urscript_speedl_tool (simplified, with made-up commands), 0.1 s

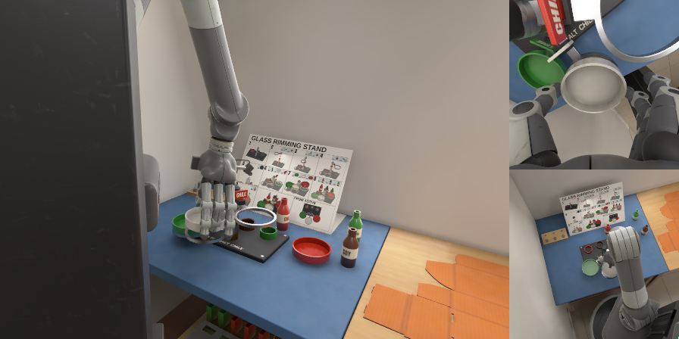R -107 359 761, -17 98 -7, 38 0 -92, 106, tips 0 -67 176, 30 94 176, 0 63 178, -30 98 175. Base. Camera 499, 1 29 96, 100 -5 0

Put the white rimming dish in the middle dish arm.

speedl(in_tool([0.003, -0.001, 0.031, -0.04, 0.00, 0.01]), a=5)
rq_move(102)
set_thumb([0.000, 0.000, 0.000])
set_index([0.000, 0.000, 0.000])
set_middle([0.000, 0.000, 0.000])
set_ring([0.000, 0.000, 0.000])
set_base([0.000, 0.000, 0.00])
